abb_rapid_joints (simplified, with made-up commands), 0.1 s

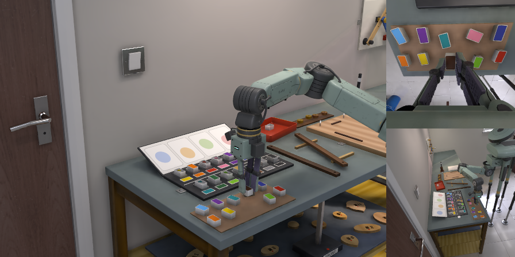R joints -9 109 -85 101 -70 91 108, 457 435 63, 0 0 -100, 6 -100 0, 21. Torso joints 557. Base. Camera -502 1250 685, 78 -52 -34, -56 -83 -1
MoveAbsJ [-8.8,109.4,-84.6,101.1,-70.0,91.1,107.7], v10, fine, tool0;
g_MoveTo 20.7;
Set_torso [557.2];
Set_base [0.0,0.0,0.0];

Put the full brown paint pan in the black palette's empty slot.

MoveAbsJ [-2.4,109.1,-83.5,102.8,-69.9,91.9,103.0], v300, fine, tool0;
g_MoveTo 10.9;
Set_base [0.0,0.1,0.0];
